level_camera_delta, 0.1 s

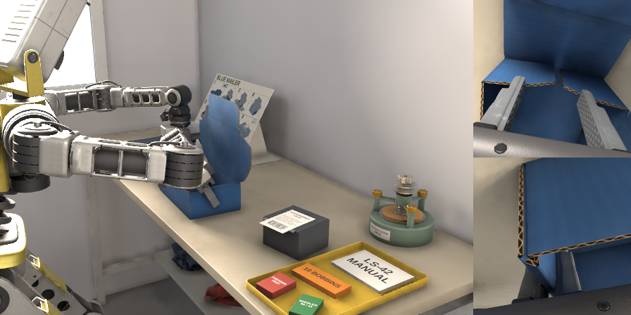R -67 571 1381, 45 87 22, -44 0 90, 8. L -172 525 1589, 1 100 0, 90 -1 44, 58. Base. Camera 612, 0 31 95, 100 0 0

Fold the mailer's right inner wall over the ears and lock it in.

R500505501500501500492 L501514501500500500501 B500500500
